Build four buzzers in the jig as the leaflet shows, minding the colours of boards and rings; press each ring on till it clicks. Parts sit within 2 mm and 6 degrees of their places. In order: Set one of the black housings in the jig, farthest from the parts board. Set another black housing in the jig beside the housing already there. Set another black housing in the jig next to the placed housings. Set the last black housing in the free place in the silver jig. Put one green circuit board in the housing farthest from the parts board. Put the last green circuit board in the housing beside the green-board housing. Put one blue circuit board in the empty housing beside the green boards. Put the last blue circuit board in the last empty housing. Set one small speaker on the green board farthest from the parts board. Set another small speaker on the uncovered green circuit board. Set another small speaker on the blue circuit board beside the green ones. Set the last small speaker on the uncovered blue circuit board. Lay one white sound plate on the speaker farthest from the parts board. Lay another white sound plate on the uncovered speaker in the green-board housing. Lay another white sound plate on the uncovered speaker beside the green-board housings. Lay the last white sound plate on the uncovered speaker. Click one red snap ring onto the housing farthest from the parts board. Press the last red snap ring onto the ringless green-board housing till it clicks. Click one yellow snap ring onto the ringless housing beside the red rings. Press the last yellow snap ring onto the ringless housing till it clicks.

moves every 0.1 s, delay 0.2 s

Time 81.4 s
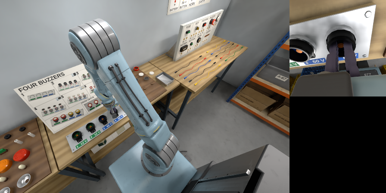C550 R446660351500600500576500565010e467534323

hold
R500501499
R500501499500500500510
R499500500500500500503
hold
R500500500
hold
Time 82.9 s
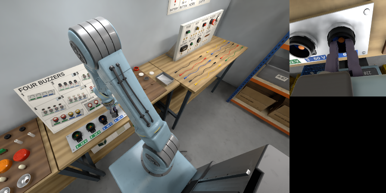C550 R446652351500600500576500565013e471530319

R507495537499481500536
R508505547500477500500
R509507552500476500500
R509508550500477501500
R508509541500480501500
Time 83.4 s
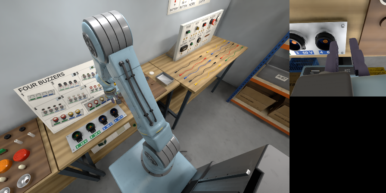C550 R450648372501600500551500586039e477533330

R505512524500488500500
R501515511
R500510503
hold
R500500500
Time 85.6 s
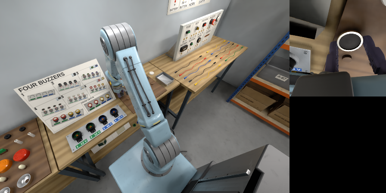C550 R453660385500600500533500594041e477542344

hold
hold
R498489498
R495479494
R486480481501503500500
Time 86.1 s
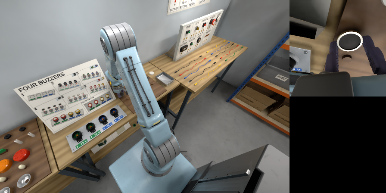C550 R452656384500600500533500594040e478541343

R476487467500507500500
R468492456500509500500
R465495452500510500500
R463497449499510500500
R463497449499510500500
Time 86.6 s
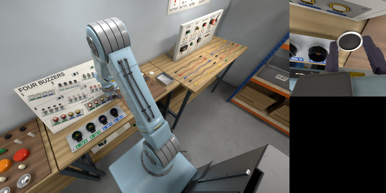C550 R439651366500600500545500589040e471535328

R464497450500510500500
R463497448500510500500
R463497449499510500500
R463496450499510500500e480502463
R464497450500510500500e481503463
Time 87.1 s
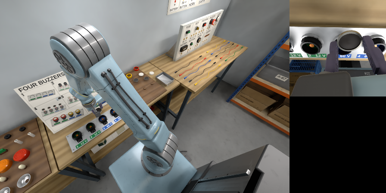C550 R419649338500600499561501579040e460534310

R463497449500510500500
R467498454500510500500
R471500460500509500500
R480507473500505500500
R491514488
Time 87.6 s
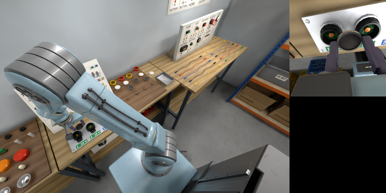C550 R400648312500600500575501566040e451536292

R497511496
hold
hold
hold
hold
hold
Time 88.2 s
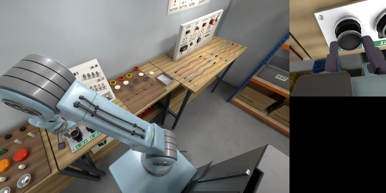C550 R398652309500600499576501565040e448539291

hold
R500502500
R500504500
R500506500
R500506500499500500500
R500506500
R500505500
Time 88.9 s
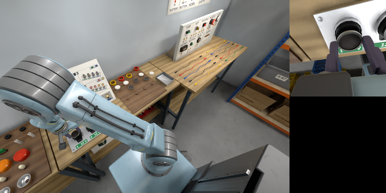C550 R398654309500600498576501565040e447540291

hold
hold
hold
R500500500500500500510
R500500500500500500507
hold
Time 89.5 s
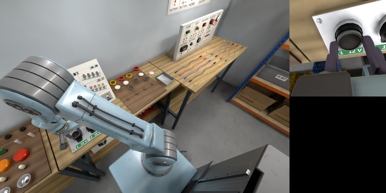C550 R398655309500600498576501565040e446541292

hold
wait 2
R499500499
R499497499
R500488500
R502479504
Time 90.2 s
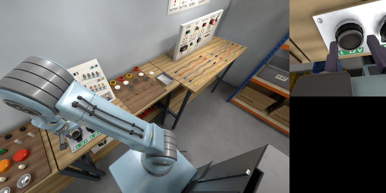C550 R398655309500600498576501565048e446541291

R511481516
R521487530500500500503
R530494541500500500503
R534499547
R536502551
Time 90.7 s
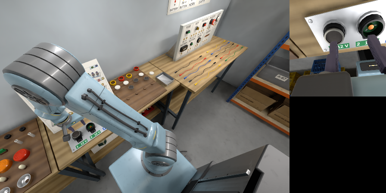C550 R406647320500600499576501565051e454535297

R536502550
R537502550
R536502549
R537502551
R536502549
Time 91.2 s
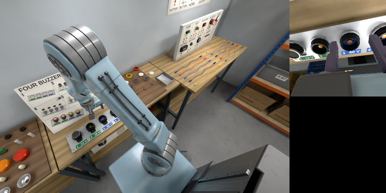C550 R426648348500600499576501565051e463533314

R536502549
R536501550501501500500
R536501550
R535502549
R536503550
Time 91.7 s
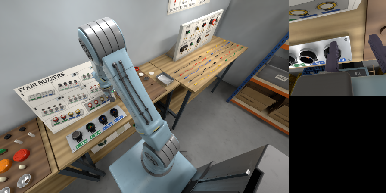C550 R448649378500600499576501565051e472535331

R536502550e514512527
R533502546e513513525
R530504541
R519510526501500500500
R509515513
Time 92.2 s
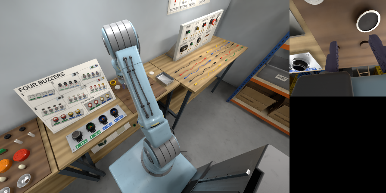C550 R464650401500600499576501565051e481542346

R502511504
hold
hold
hold
hold
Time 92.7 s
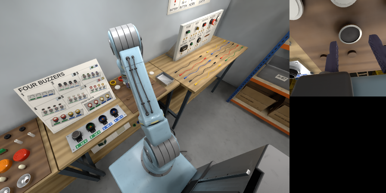C550 R467654404500600500576500565051e481545349

R500505500
R501511500
R501513500
R500510500
R500506501
R501502502
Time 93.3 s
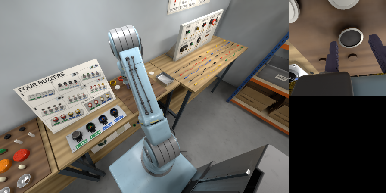C550 R467659404500600500576500565051e481547352

R501500501
hold
R500500500500500500486
hold
hold
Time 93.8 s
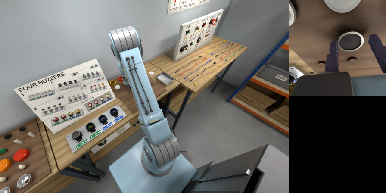C550 R467659405500600500576500565051e481548352

hold
hold
hold
R500500500500500500492
hold
hold
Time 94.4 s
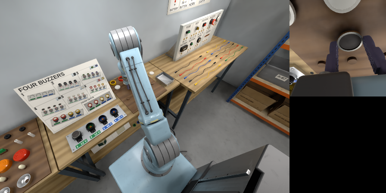C550 R467659405500600500576500565041e481548352

hold
R500500500500500500504
hold
hold
R500490499
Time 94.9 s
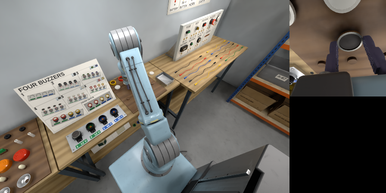C550 R467659405500600500576500565041e481548352

R498480497
R491478486
R482482473
R474489461
R469495454
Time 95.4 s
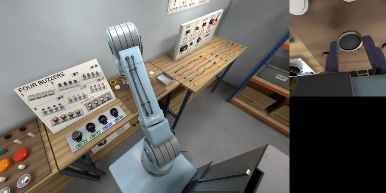C550 R462650397500600501576500565041e480541345

R467498451
R468498450
R468498450
R467498449
R467498450
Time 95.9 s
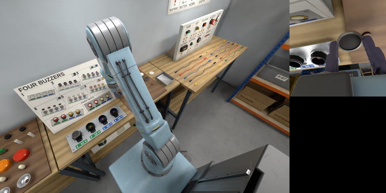C550 R444649370500600500576500565041e472535328

R467497450
R466497450
R467498450
R468498451
R468498451
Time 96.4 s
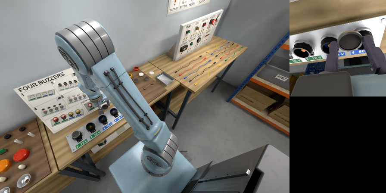C550 R426648342500600500576500565041e464532311

R470499456
R474502462499499499500
R483508475
R493514489500500500500
R498510497
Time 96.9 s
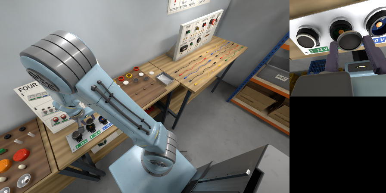C550 R414649323501600500576500565041e457533299

hold
R500500500
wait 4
R499502500
R499504499
R499506499
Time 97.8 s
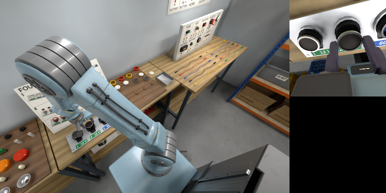C550 R413652322500600500576500565041e455535299

R500506499
R500505500
R500504500
R500503500
hold
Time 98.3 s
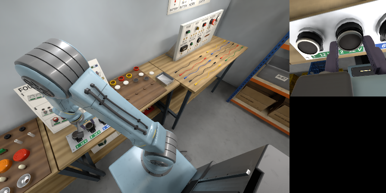C550 R413655322500600500576500565041e453536300

hold
R500495500
R500490500
R500491500
R500496500
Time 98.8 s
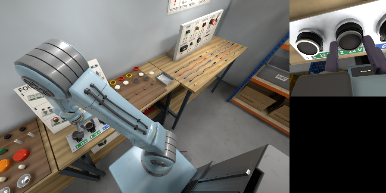C550 R413653322500600500576500565041e454535299

hold
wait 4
R500502500499500500500
R500504500
R500506501
R500506500
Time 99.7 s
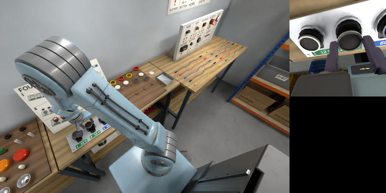C550 R413653322500600499576501565041e454535300

R500506500
R501505500
hold
R500501500
hold
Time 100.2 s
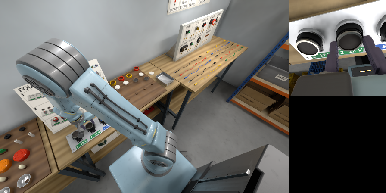C550 R413655322500600499576500565041e453537300

hold
hold
R500500500500500500510
R500500500500500500506
hold
hold
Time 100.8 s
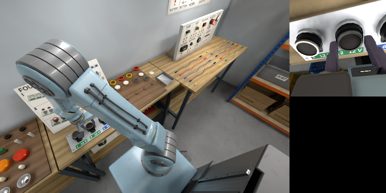C550 R413655322500600499576500565051e453537300

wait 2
R499500500
R499497499
R500488500
R502479505
R510480518
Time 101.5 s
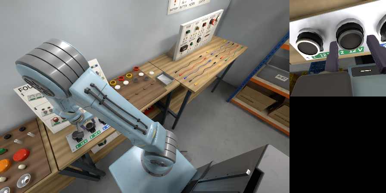C550 R413652322500600499576500565047e454535300

R520487532500500500503
R527495544
R531500550e511499526
R533502554
R533502554
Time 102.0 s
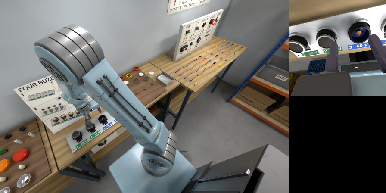C550 R424647340500600499576500565050e462532308

R533502555
R533502553
R533502553
R533501554
R533502555
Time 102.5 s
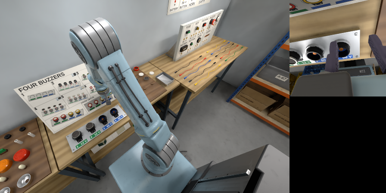C550 R444648373501600499576500565050e470534326

R532502554
R533502554
R533501553501500501500
R532501553
R532502552
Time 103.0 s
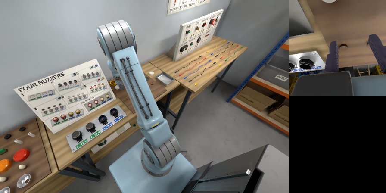C550 R462649403500600499576500565050e479541344

R530503550
R528504545
R518510530
R508515513
R502511504
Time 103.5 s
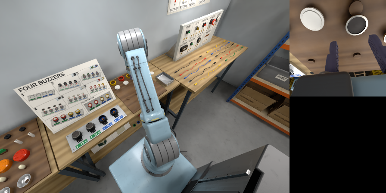C550 R475652424500600500576500565050e487552359

hold
hold
hold
hold
R499506500
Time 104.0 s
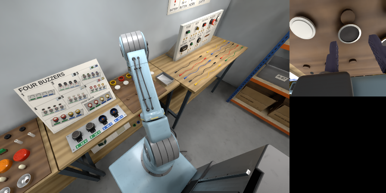C550 R476654425500600500576500565050e487554361

R499511500
R499513500
R500511500
R501506501
R502502502
hold
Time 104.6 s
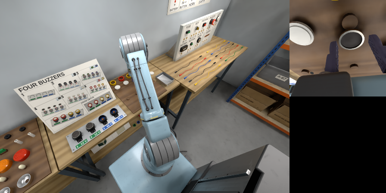C550 R475660425500600500576500565050e486557363

hold
R500500500500500500487
hold
hold
hold
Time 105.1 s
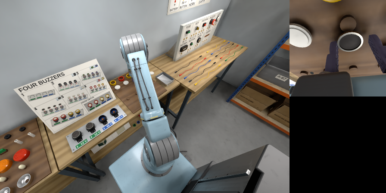C550 R476660426500600500576500565041e487557363

R500500500500500500493
hold
hold
hold
R499490498
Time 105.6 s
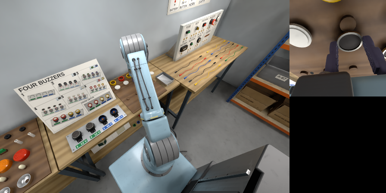C550 R476660426500600500576500565040e487557363

R497480494
R490479481
R482486467
R476492455
R473495449
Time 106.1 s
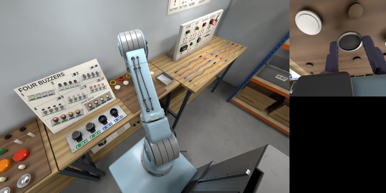C550 R471652417500600500576500565040e485549356

R472497447e482480467
R472497447
R472497447
R472497446499500500500
R472497447
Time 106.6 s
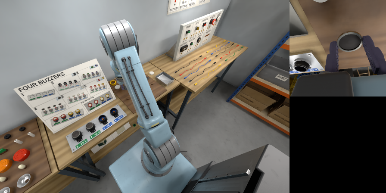C550 R455650386500600500576500565040e476538338

R472497447
R472497447
R472497447
R472497447
R472498449
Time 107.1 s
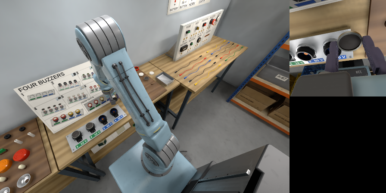C550 R441648359500600500576501565040e470532320

R474499453
R479501459
R486507473
R493513487
R498511497
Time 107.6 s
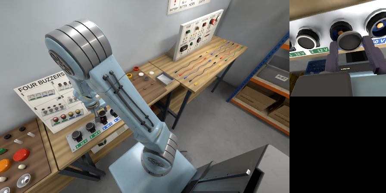C550 R429649336499600500576501565040e464530308

hold
hold
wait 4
R500502499
R499504499
R499505499
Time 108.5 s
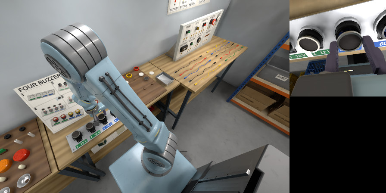C550 R428652335499600499576501565040e462532308

R500506500
R501506500
R500505500
hold
hold
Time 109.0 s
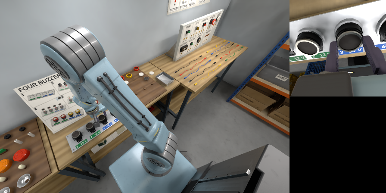C550 R428655335499600499576501565040e460534309

hold
R500500500499500500510
R500500500499500500507
hold
hold
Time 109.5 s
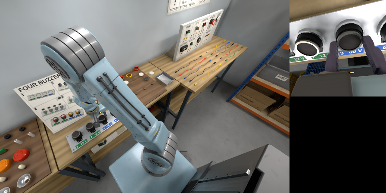C550 R428655335500600499576501565048e460534310

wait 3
R499497499
R499488500
R502479504
R512480516
R521487529501500500503
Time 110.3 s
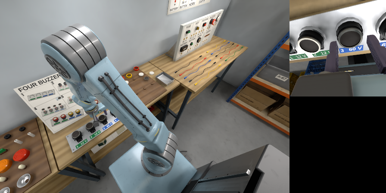C550 R428650336499600498576501565048e463531308

R530494541500500500503
R534499546500500500503
R536502550
R537502551
R537502550
